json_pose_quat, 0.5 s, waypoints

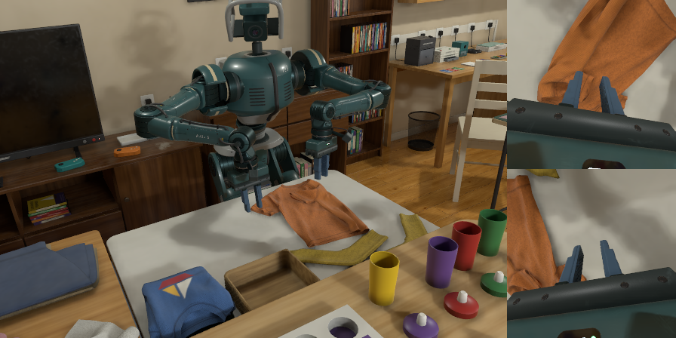R 475 -277 871, 7 6 -100, -2 -100 -6, 28. L 439 -6 884, 8 -7 -99, 31 -95 9, 28. Base. Camera 1445 -756 1496, -81 41 -42, 47 88 -6
{"right": {"position": [0.475, -0.277, 0.871], "rotation": [0.031, -0.999, 0.011, -0.034], "gripper": 0.028}, "left": {"position": [0.439, -0.006, 0.884], "rotation": [0.039, 0.986, 0.160, 0.034], "gripper": 0.028}, "base": [0.000, 0.000, 0.000]}

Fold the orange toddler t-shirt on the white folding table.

{"right": {"position": [0.592, -0.216, 0.842], "rotation": [0.002, -0.999, 0.029, -0.034]}, "left": {"position": [0.371, -0.119, 0.853], "rotation": [0.062, 0.973, 0.222, -0.012]}}
